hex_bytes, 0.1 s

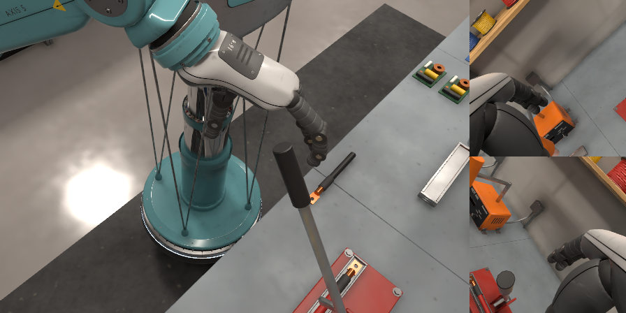R 65 375 297, 17 98 -5, 94 -18 -29, 96, tips 15 -12 123, 21 106 124, 4 106 125. L 253 253 525, 0 100 0, -74 0 68, 96, tips 15 12 123, 21 -106 124, 4 -106 125. Camera 794, 7 81 58, 100 -9 0

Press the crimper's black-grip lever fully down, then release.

81281C8577D77FC7AE000800800800800800800800800800800800800800800800000800800800800800800800800800
